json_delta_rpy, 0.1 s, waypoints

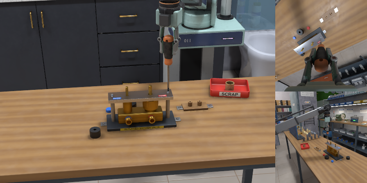R 831 -264 274, 0 0 -100, 49 87 0, 30. Base. Camera 2130 -461 798, -89 6 -46, 8 100 -2

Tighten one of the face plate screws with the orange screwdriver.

{"arm": {"position": {"x": -2.2, "y": -1.8, "z": 0.0}, "rotation": {"roll": -0.4, "pitch": 0.3, "yaw": 60.1}, "grip": 0.22}, "base": {"forward": 0.0, "left": 0.1, "turn_left": 0.0}}
